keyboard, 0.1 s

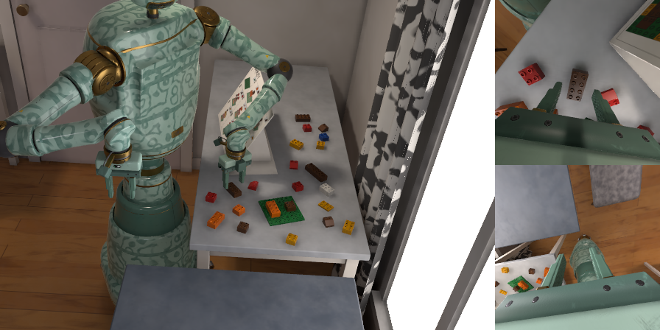R -268 955 1121, 0 100 0, -100 0 -1, 45. L 38 1221 1525, 1 100 -1, 82 0 57, 57. Base. Camera 1265, 4 60 80, 100 -7 0

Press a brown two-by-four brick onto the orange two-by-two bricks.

L> f6 s1
